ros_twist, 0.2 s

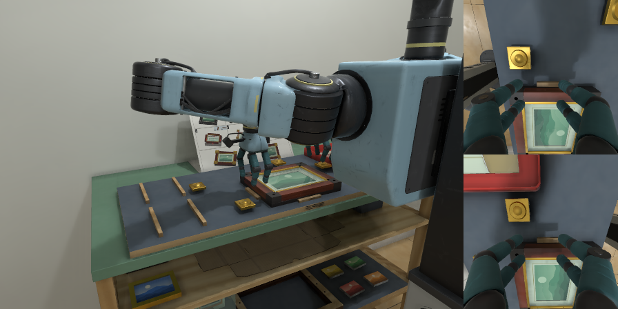R 448 -129 95, 0 1 -100, -100 0 0, 52, tips 18 -34 131, 19 34 131, -19 34 131, -19 -34 131. L 386 166 95, 1 -1 -100, 100 0 1, 53, tips 18 34 131, 19 -35 131, -19 -34 131, -19 34 131. Base. Camera -313 543 416, 87 -38 -31, -41 -91 -2

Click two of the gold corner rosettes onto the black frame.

right_twist: {linear: {x: 0.110, y: -0.143, z: -0.037}, angular: {x: -0.03, y: 0.01, z: 0.00}}
right_gripper: {position: 0.052}
right_thumb: {thumb_x: 0.000, thumb_y: 0.000, thumb_z: 0.000}
right_index: {index_x: 0.000, index_y: 0.000, index_z: 0.000}
right_middle: {middle_x: 0.000, middle_y: 0.000, middle_z: 0.000}
right_ring: {ring_x: 0.000, ring_y: 0.000, ring_z: 0.000}
left_twist: {linear: {x: -0.111, y: 0.137, z: -0.039}, angular: {x: 0.01, y: 0.01, z: -0.02}}
left_gripper: {position: 0.053}
left_thumb: {thumb_x: 0.000, thumb_y: 0.000, thumb_z: 0.000}
left_index: {index_x: 0.000, index_y: 0.000, index_z: 0.000}
left_middle: {middle_x: 0.000, middle_y: 0.000, middle_z: 0.000}
left_ring: {ring_x: 0.000, ring_y: 0.000, ring_z: 0.000}
cmd_vel: {linear: {x: 0.000, y: 0.000}, angular: {z: 0.00}}
